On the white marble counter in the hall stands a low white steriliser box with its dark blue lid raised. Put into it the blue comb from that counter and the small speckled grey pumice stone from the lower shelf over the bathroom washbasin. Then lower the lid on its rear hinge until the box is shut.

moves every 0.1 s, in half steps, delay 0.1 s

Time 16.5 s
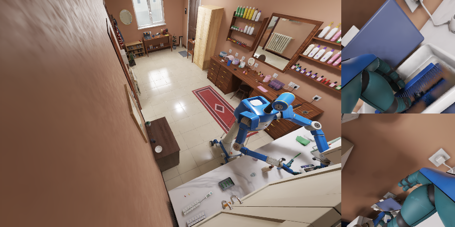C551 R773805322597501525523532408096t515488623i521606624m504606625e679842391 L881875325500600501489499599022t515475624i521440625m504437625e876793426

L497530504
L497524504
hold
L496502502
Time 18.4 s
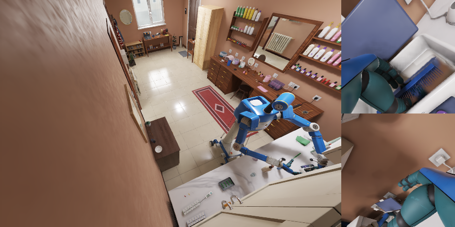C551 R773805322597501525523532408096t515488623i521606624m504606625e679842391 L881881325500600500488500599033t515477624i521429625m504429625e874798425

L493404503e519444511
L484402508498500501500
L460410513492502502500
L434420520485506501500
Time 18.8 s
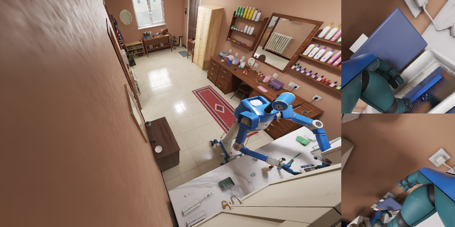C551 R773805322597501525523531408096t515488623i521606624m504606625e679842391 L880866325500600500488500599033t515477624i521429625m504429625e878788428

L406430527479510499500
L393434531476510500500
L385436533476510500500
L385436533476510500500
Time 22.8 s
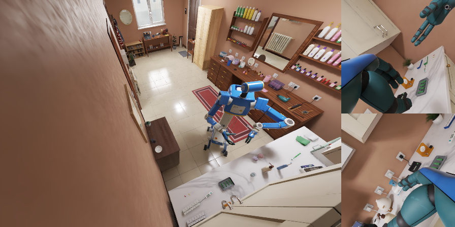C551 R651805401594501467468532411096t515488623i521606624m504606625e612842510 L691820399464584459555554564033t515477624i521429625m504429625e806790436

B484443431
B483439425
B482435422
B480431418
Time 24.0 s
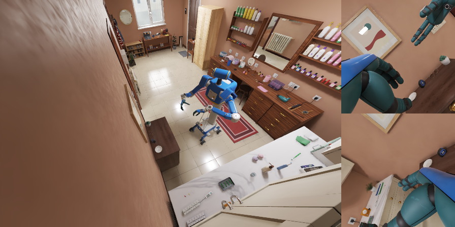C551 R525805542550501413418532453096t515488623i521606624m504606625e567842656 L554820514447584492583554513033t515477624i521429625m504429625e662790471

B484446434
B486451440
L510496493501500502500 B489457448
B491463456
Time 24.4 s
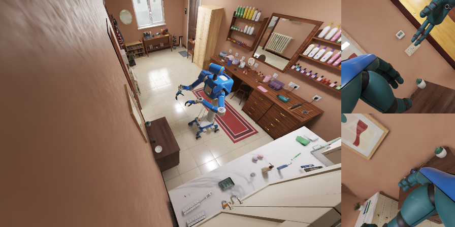C551 R512805587535501406411532467096t515488623i521606624m504606625e571842686 L536820555446584501584554498033t515477624i521429625m504429625e639790489

B492470464
L502500490 B494478473
B497486482
B499493491
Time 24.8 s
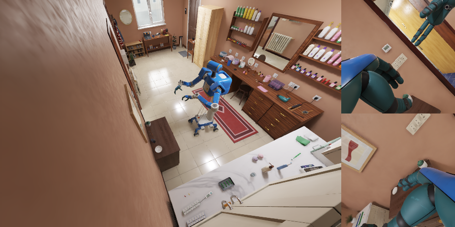C551 R507805616524501403408532477096t515488623i521606624m504606625e577842708 L528820582446584507583554489033t515477624i521429625m504429625e624790505

hold
hold
hold
hold
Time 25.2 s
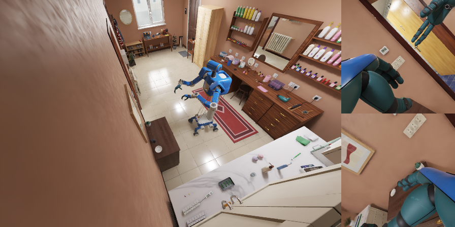C551 R507805619523501403408532479096t515488623i521606624m504606625e578842711 L527820584446584508583554488033t515477624i521429625m504429625e622790507

hold
hold
hold
hold
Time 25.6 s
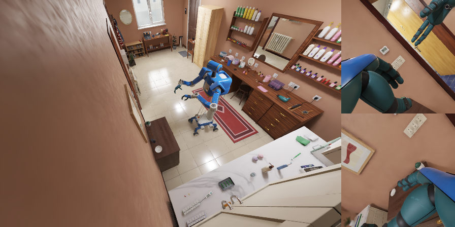C551 R507805619523501403408532479096t515488623i521606624m504606625e578842711 L527820584446584508583554488033t515477624i521429625m504429625e621790508

hold
hold
B501498500
B503494500
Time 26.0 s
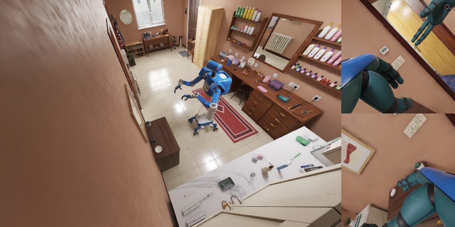C551 R507805619523501403408532479096t515488623i521606624m504606625e578842711 L527820584446584508583554488033t515477624i521429625m504429625e621790508

B505489501
B507485502
B509480502
B511475502
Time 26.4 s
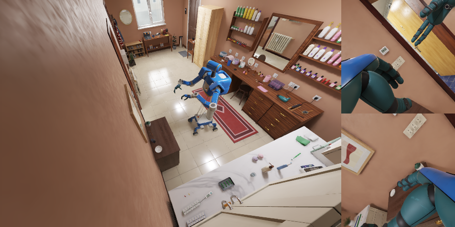C551 R505805621523501403408531478096t515488623i521606624m504606625e575842714 L525820586446584508583555489033t515477624i521429625m504429625e619790511

B514470503
B516466504
B518462504
B519458504
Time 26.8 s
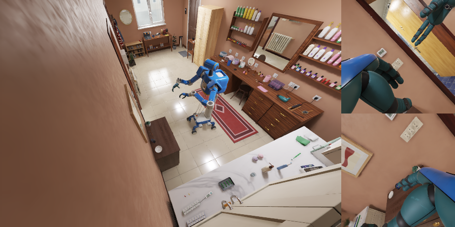C551 R496805632524501403408531477096t515488623i521606624m504606625e564842727 L517820598446584507583555489033t515477624i521429625m504429625e609790525

B522454505
B523450505
B525447505
B526444505
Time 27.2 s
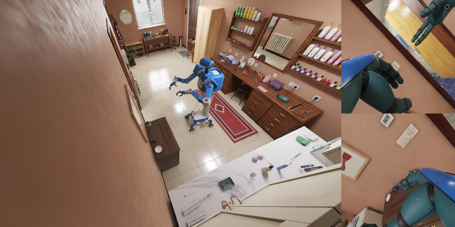C551 R485805645525501403408531476096t515488623i521606624m504606625e553842739 L506820611446584507583555490033t515477624i521429625m504429625e601790537

B528441506
B529437506
B530436506
B531434507
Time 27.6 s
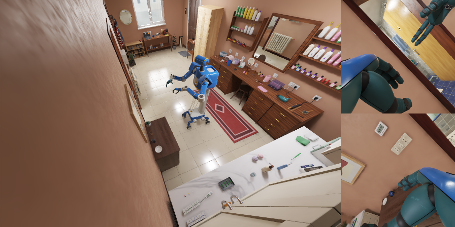C551 R469805664527501404408532475096t515488623i521606624m504606625e536842759 L490820630446584506583555492033t515477624i521429625m504429625e587790558

B532432507
B532431507
B533430507
B533429507
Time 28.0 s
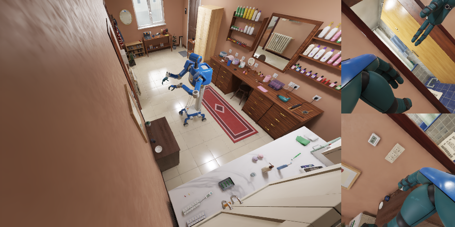C551 R450805685529501404409532473096t515488623i521606624m504606625e515842781 L472820651446584505584554493033t515477624i521429625m504429625e570790581

B534428507
B533429507
B534429507
B533430507
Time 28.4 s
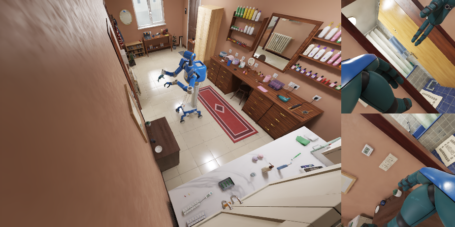C551 R429805706531501405410532471096t515488623i521606624m504606625e492842804 L452820674446584504584554495033t515477624i521429625m504429625e552790605

B532431507
B532432507
B531435506
B530436506
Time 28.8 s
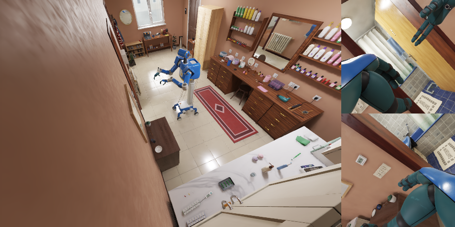C551 R409805728533501405410532469096t515488623i521606624m504606625e470842826 L432820695446584502584554497033t515477624i521429625m504429625e533790628

B529438506
B528441506
B527443506
B524447505
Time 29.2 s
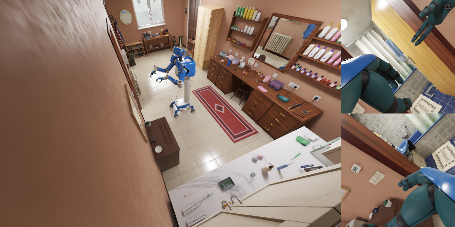C551 R390805746534501406411532468096t515488623i521606624m504606625e449842846 L414820714446584501584554498033t515477624i521429625m504429625e516790649

B523450505
B521455505
B519459504
B517462503
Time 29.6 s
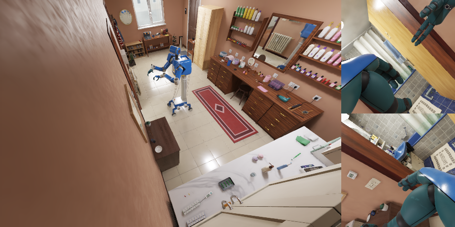C551 R373805763536501407411532466096t515488623i521606624m504606625e429842864 L397820731446584500584554499033t515477624i521429625m504429625e500790668

B516466503
B514471503
B512475503
B509480502
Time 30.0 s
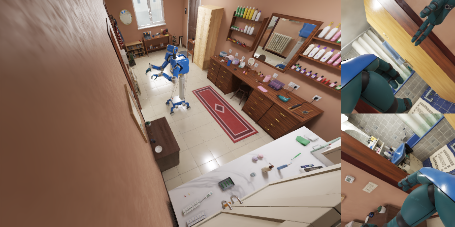C551 R364805771537501407412532466096t515488623i521606624m504606625e421842871 L388820739446584500584554500033t515477624i521429625m504429625e493790676

B507485501
B505490501
hold
hold
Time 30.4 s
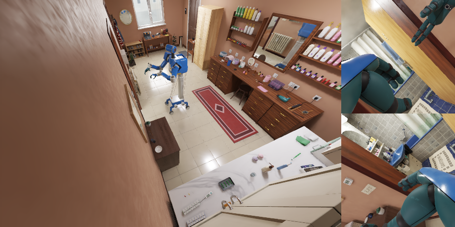C551 R358805776537501407412532465096t515488623i521606624m504606625e415842876 L383820744446584500584554500033t515477624i521429625m504429625e488790682

hold
hold
hold
hold
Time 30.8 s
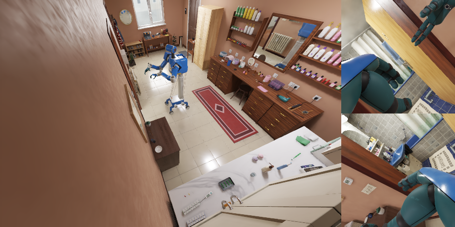C551 R359805775537501407412531465096t515488623i521606624m504606625e415842876 L384820743446584500584554501033t515477624i521429625m504429625e488790682

hold
hold
hold
hold
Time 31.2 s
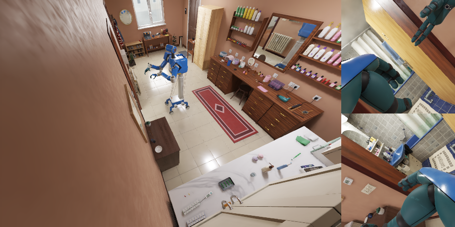C551 R359805775537501407412532465096t515488623i521606624m504606625e415842876 L384820743446584500584554501033t515477624i521429625m504429625e488790682

hold
R503492501496500497500
R507482501492500493500e496498502
R512468501484498485500e496496506
R516450501475498476500e494492512
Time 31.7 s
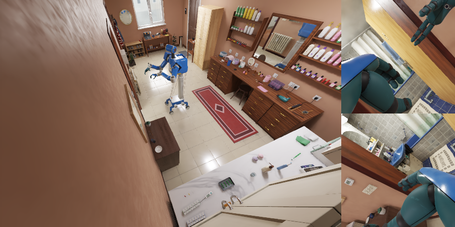C551 R359803775537497407413533464096t515488623i521606624m504606625e415842877 L384820743446584500584554501033t515477624i521429625m504429625e488790682

R519434502466496465500e493492514
R523422507457494456500e493490519
R523412511451490444500e492490521
R522406518446486433500e493488523
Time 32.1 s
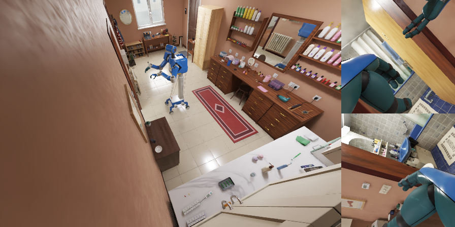C551 R362791775536472411421542455096t515488623i521606624m504606625e414841879 L384820743446584500584554501033t515477624i521429625m504429625e488790682

R517404527442482421500e492486526
R512408534440478411500e491484528
R502414541439472400500e492482530
R493426545438466392500e492482530
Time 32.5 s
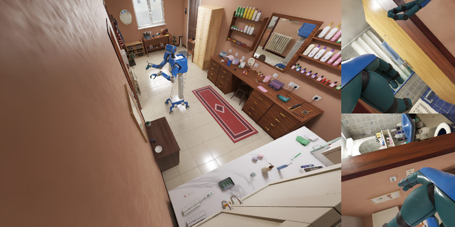C551 R364772780518428433452553430096t515488623i521606624m504606625e413838885 L384820743446584500584554501033t515477624i521429625m504429625e488790682

R480444547439462385500e492480530
R471466542439458376500
R464492537441458371500
R461518530442458368500
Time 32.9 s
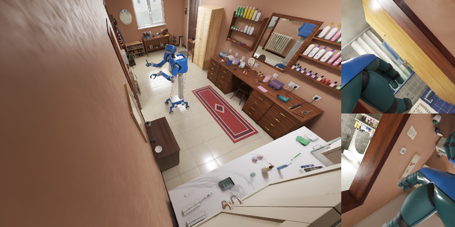C551 R359760789466412467508533406096t515488623i521606624m504606625e411833891 L384820743446584500584554501033t515477624i521429625m504429625e488790682

R464542522445462367500
R470562516447466366500e494472534
R480582509450470367500e493468537
R493596508454478371500e496470533
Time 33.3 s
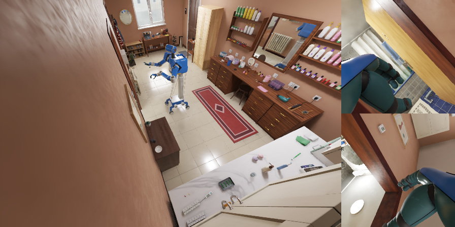C551 R349769794412460476536473411096t515488623i521606624m504606625e410829898 L384820743446584500584554501033t515477624i521429625m504429625e488790682

R503604507459486376500e497472530
R517606507465494384500e497474526
R527604509470500390500e497474526
R535600512475506401500e498476523
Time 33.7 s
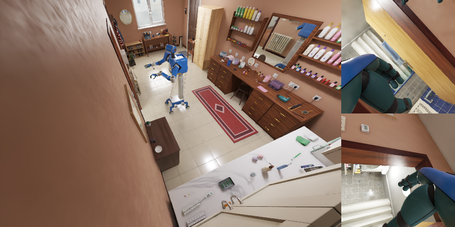C551 R349792795410530468503430428096t515488623i521606624m504606625e410824904 L384820743446584500584554501033t515477624i521429625m504429625e488790682

R538588515481510414500e497476521
R539578517486512425500e497480517
R537562518490512438500e498482514
R534548515495510452500e498486510
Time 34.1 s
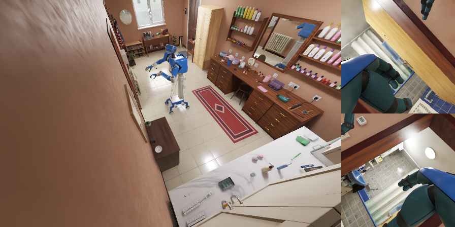C551 R358814798443574464452435441096t515488623i521606624m504606625e410819909 L384820744446584500584554501033t515477624i521429625m504429625e488790682

R526534512497508466500e499488507
R517520507499506479500e497492504
R509508505499504489500
hold
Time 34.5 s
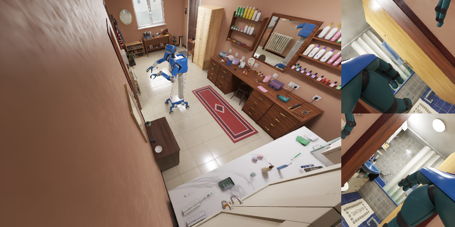C551 R362820800458583465437445445096t515488623i521606624m504606625e410818910 L384820743446584500584554501033t515477624i521429625m504429625e488790682

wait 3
R503496501
R504494503
hold
R504494503
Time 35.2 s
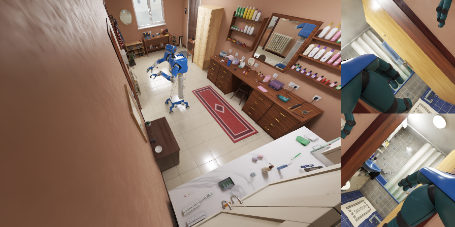C551 R363821800459584465436446446096t515488623i521606624m504606625e410818910 L384820744446584500584554501033t515477624i521429625m504429625e488790682

R503496501
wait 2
Le501512502
Le505540506
Le509570514
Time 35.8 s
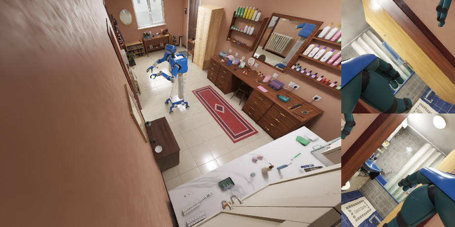C551 R363820800459584465436446446096t515488623i521606624m504606625e410817910 L384820744446584500584554501033t515477624i521429625m504429625e488793682

L503498501e511586519
Le509596529
Le508598536
Le505600544
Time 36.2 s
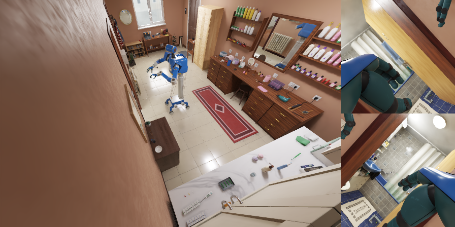C551 R363820800459584465436446446096t515488623i521606624m504606625e410817910 L384820744446584500584554501033t515477624i521429625m504429625e490810687

Le503598552
Le500600560
Le498596570
Le494594580
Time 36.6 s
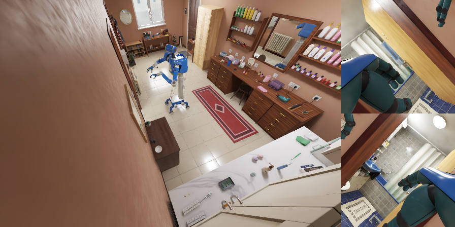C551 R363820800459584465436446446096t515488623i521606624m504606625e410817910 L384820744446584500584554501033t515477624i521429625m504429625e491824694

Le491588588
Le488580590
Le489552565
hold
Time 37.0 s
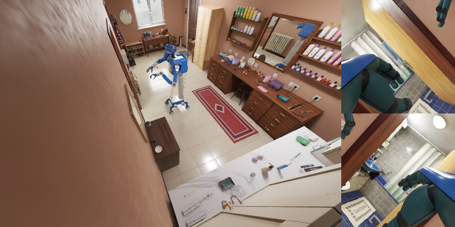C551 R363820800459584465436446446096t515488623i521606624m504606625e410817910 L384820744446584500584554501033t515477624i521429625m504429625e490841710

hold
hold
hold
Le494512520
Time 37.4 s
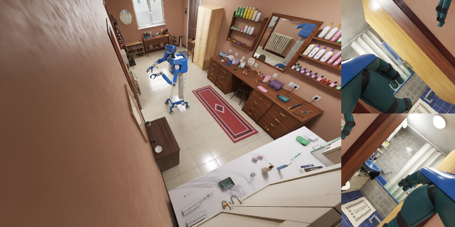C551 R363820800459584465436446446096t515488623i521606624m504606625e410817910 L384820744446584500584554501033t515477624i521429625m504429625e489844714

Le490530549
Le486540573
Le482540584
Le481536586
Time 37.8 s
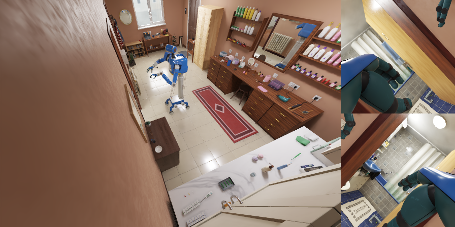C551 R363820800459584465436446446096t515488623i521606624m504606625e410817910 L384820744445584500584555501033t515477624i521429625m504429625e488849722

Le480530587
Le478524588
Le482514569
hold
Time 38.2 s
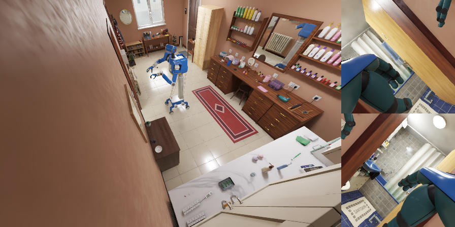C551 R363820800459584465436446446096t515488623i521606624m504606625e410817910 L384820744446584500584554501033t515477624i521429625m504429625e483855742

hold
hold
hold
hold
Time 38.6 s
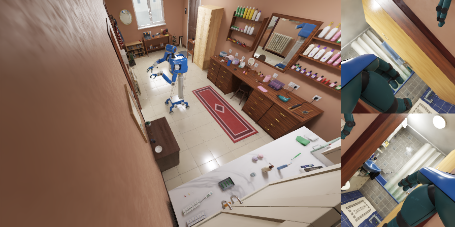C551 R363820800459584465436446446096t515488623i521606624m504606625e410817910 L384820744446584500584554501033t515477624i521429625m504429625e483856743

hold
hold
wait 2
Le507494468
Le514486436
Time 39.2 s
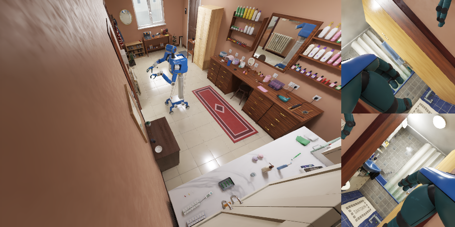C551 R363820800459584465436446446096t515488623i521606624m504606625e410817910 L384820744446584500584554501033t515477624i521429625m504429625e483855743

Le519478415
Le518472416
Le518466416
Le515462420
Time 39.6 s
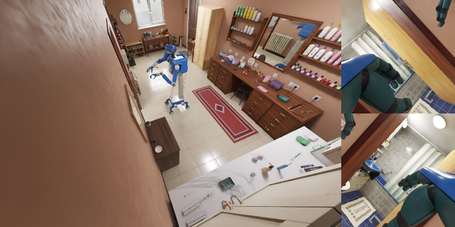C551 R363820800459584465436446446096t515488623i521606624m504606625e410817910 L384820744446584500584554501033t515477624i521429625m504429625e486852729

Le510470442
hold
hold
hold
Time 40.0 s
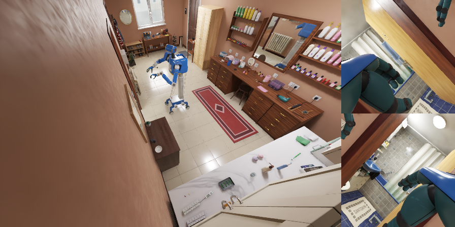C551 R363820800459584465436446446096t515488623i521606624m504606625e410817910 L384820744446584500584554501033t515477624i521429625m504429625e488847718

Le496510520
Le490526549
Le484536574
Le481534582
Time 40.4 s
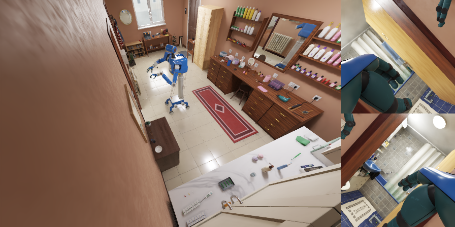C551 R363820800459584465436446446096t515488623i521606624m504606625e410817910 L384820744445584500584555501033t515477624i521429625m504429625e488849722

Le480528583
Le480522583
Le482516573
hold
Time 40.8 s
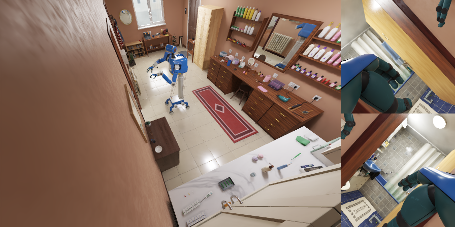C551 R363820800459584465436446446096t515488623i521606624m504606625e410817910 L384820744446584500584554501033t515477624i521429625m504429625e484855741

hold
hold
hold
Re510526489
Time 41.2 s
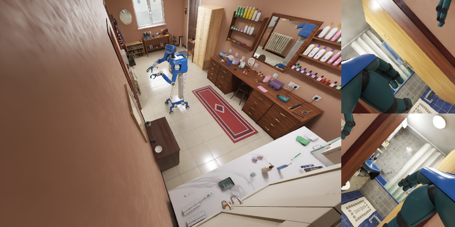C551 R363820800459584465436446446096t515488623i521606624m504606625e410817910 L384820744446584500584554501033t515477624i521429625m504429625e483855743

Re523558474
Re536582459
Re540586450
Re543582442
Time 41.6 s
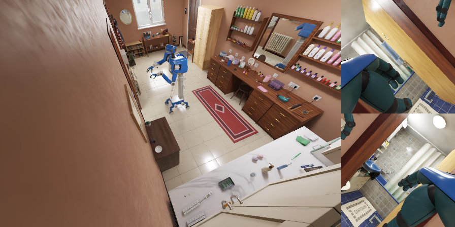C551 R363820800459584465436446446096t515488623i521606624m504606625e415830903 L384820744446584500584554501033t515477624i521429625m504429625e483855743

Re546578434
Re548574428
Re549568421
Re551562416
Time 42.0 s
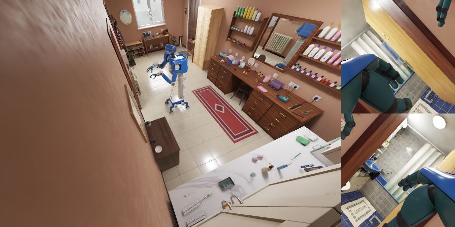C551 R363820800459584465436446446096t515488623i521606624m504606625e422841894 L384820744446584500584554501033t515477624i521429625m504429625e483855743

Re551552412
Re551544407
Re551538403
Re551530398
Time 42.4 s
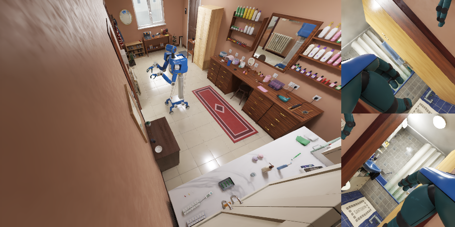C551 R363820800459584465436446446096t515488623i521606624m504606625e434854873 L384820744446584500584554501033t515477624i521429625m504429625e483855743

Re549520399
Re534510428
hold
hold
